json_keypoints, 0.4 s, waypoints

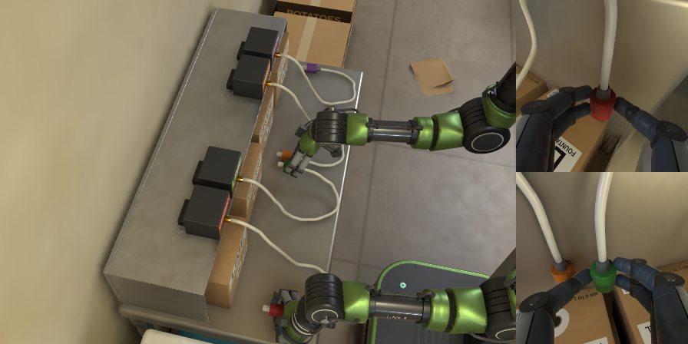R 566 -171 787, 39 18 -90, 0 98 20, 23, tips 0 -19 144, 12 21 146, -12 21 146. L 521 239 795, 39 -44 -81, -2 87 -49, 23, tips 0 21 144, 12 -19 146, -12 -19 146. Base. Camera 474 676 2000, 12 -55 -83, -98 -22 0
{"right": {"points": [519.3, -192.7, 895.1, 566.1, -192.0, 782.6, 566.1, -150.2, 790.9], "thumb": [0.0, -18.6, 143.9], "index": [11.5, 21.2, 146.2], "middle": [-11.5, 21.1, 146.3]}, "left": {"points": [473.4, 291.8, 892.3, 520.2, 257.8, 785.0, 521.0, 220.1, 805.9], "thumb": [0.0, 20.9, 143.8], "index": [11.5, -19.4, 146.0], "middle": [-11.5, -19.3, 146.2]}, "base": [0.0, 0.0, 0.000]}

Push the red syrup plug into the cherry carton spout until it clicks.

{"right": {"points": [519.5, -193.5, 895.3, 566.1, -185.3, 784.1, 566.1, -157.9, 789.7], "thumb": [0.0, 8.4, 130.9], "index": [11.5, -2.8, 136.2], "middle": [-11.5, -4.8, 135.4]}, "left": {"points": [452.7, 239.9, 892.2, 500.7, 168.5, 807.5, 501.0, 150.1, 827.5], "thumb": [0.0, 2.4, 136.5], "index": [11.5, -3.4, 139.9], "middle": [-11.5, -2.3, 140.0]}, "base": [0.1, 0.2, 0.000]}
